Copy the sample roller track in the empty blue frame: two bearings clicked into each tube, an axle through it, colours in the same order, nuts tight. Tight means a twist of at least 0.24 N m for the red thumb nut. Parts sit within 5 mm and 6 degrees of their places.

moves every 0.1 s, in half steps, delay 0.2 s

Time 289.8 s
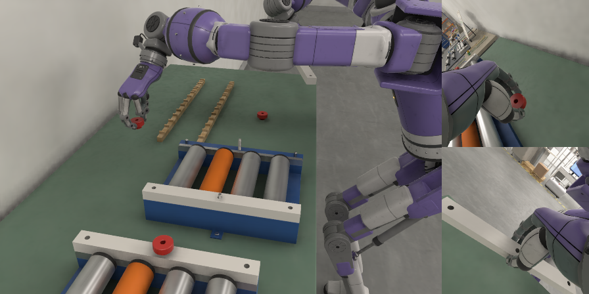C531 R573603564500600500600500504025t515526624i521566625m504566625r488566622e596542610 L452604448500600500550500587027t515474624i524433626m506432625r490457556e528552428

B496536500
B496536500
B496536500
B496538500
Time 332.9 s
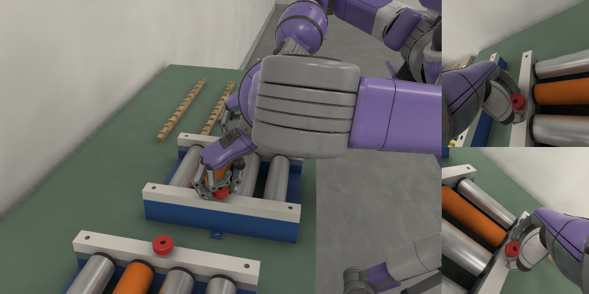C531 R515613451500600500401500511034t515523624i524571625m506571625r490540566e573538512 L504613396500600500596500529033t515478625i524429625m506429625r490460566e525540332

R498500501i500496501m500496501 Lt500498499i499500500m500502499
Rt500508498i499498500m500498499 Lt501487497i499505499m500506498r500500498
Rt501521495i499495498m500494497r500500497 Lt502477493i499509498m499511496r500500497
Rt503530490i498490496m500490495 Lt502472491i499512497m499513495r500500497
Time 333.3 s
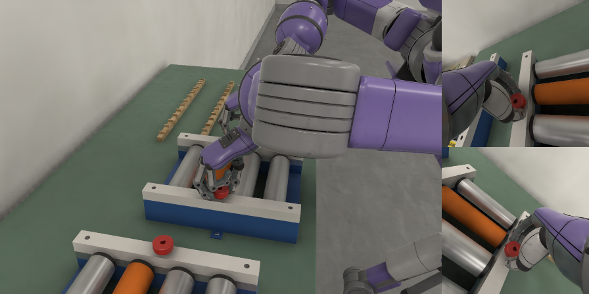C531 R515613452500600500401500511030t515523624i524567626m506567626r490540566e573538512 L504613396500600500596500529028t515475624i523432625m506432625r490460565e525539332

Rt503529491i499489497r500500497 Lt502474491r500500497
Ri498488497m499488496r500500497 Lt502478493i498510497m500512496r500500497
Lt501484495i499507498m500509497r500500497
Rt502527491r500500497 Lt501485496m500508497r500500497
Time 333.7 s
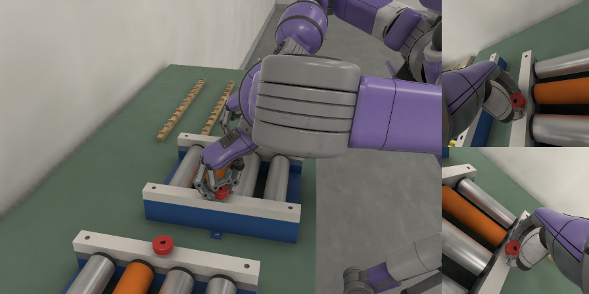C531 R516613452500600500401500511026t516526624i524567625m506567625r490540562e573538512 L504613396500600500596500529025t515473624i524433625m506432625r490460561e525540332

Rt501525492i499490497m500490496r500501497 Lt501485496r500499497
R498500501500508500500t501522493i499491497m500491496 L500500500500506500500t501486497i499506499m500507498
R498500501500530500500m500492497r500501498 L499500498500528500500r500499498
R498500501500556500500t501521494i499492498r500501498 L499500498502556499500r500499499
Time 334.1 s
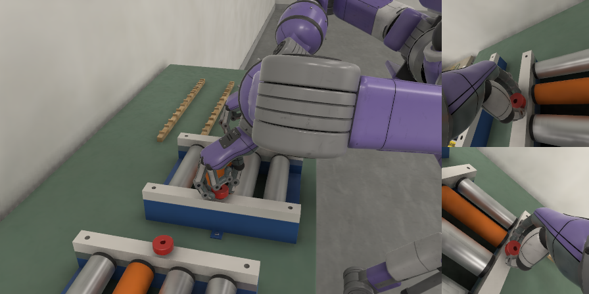C531 R516613451500600500401500512026t515526624i523567625m506567625r490541559e573538512 L504613396500600500596500528026t515474624i524433625m506432625r490459558e525540332

R496500502500580500500t501522494m500491497 L500502500502580499500r500499499e534498425
R496500502500596500500i499491498r500501499 L500502500500598500500t500485496r500499499
R498500501500600500500e435502428 L500502500500602500500t500484495i499507498m500508497r500499499
R499500503502598499500 L500502500502600499500
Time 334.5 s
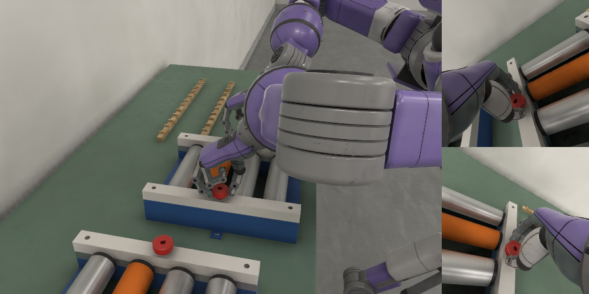C531 R515613451500600499417501556027t514526624i524567625m506567625r490542556e564538505 L504613395500600500598500482026t516474625i524433625m506433625r490458556e529539322

R499500503502582499500t503520494i499493498 L500502500502582499500e527484467
R501500502502566499500t503519494m500492497e472492455 L500500500502566499500t500482495i499508498
R501500502502560499500t503518495i499494498e478484457 L500500500500560500500t500479494i499509498m500510497
R501500502502560499500t502516496i499495499m500494498e483480459 L500500500500558500500t500478493i499510497m500511496e502504495
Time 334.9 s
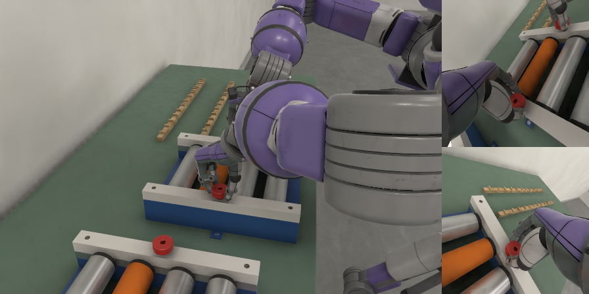C531 R515613451500600499475501597027t514526624i524567625m506568625r490543556e551539490 L504613395500600499561499421026t516474624i524433625m506433625r490457556e537537309

R501500502500558500500t502520494i499493498m499492497 L498500501500558500500e497542488
R500500500500556500500t503522494i499492498m499491497e488500477 L498500501500560500500t500479494e493562490
R499500503500560500500e489494474 L499500503500562500500e486566497
R501500502500574500500t502519495i499493498r500501499e490496476 L500500500502574499500t500480494i498508498m500509497e481568512
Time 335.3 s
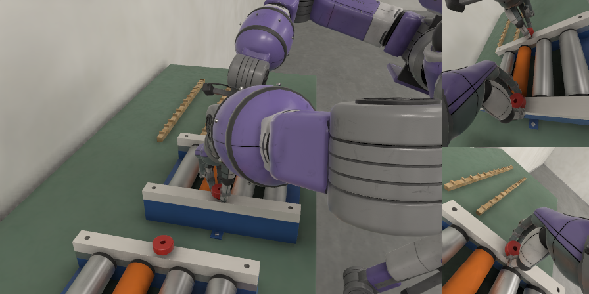C531 R515613451500600500514500599027t515526624i524567625m506568625r490543556e549537484 L504613395500600499527499404025t516473624i524433625m506433625r490457556e537540308

R501500502500588500500t502517495i499494498m500493497 L500500500502590499500
R501500502500600500500t502519495i499493498m500492497 L501502502500602500500t500481495
R500500500500604500500t503521494i499492498m500491497 L501500502500606500500t500482495i499508498
R500500500500606500500t503522493i498491497m500490496 L501500502500608500500m501508497e456512586
